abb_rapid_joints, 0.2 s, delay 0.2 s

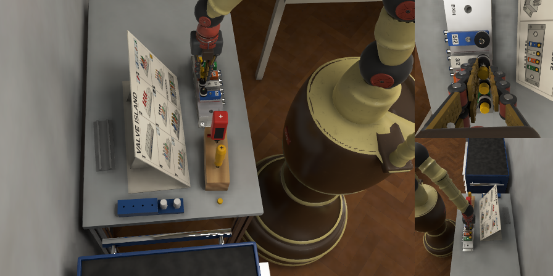R joints 25 10 40 101 0 28 -116, 464 -205 133, 1 0 -100, 100 0 1, 15. Torso joints 313. Base. Camera 616 617 1280, -11 -45 -89, -99 10 7
MoveAbsJ [25.4,10.5,39.9,101.0,0.0,28.1,-115.5], vmax, fine, tool0;
g_MoveTo 14.6;
Set_torso [313.4];
Set_base [0.0,0.0,0.0];

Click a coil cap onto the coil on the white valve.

MoveAbsJ [25.2,10.9,40.3,100.9,0.1,27.4,-115.4], vmax, fine, tool0;
g_MoveTo 5.3;
Set_base [0.0,0.1,0.0];
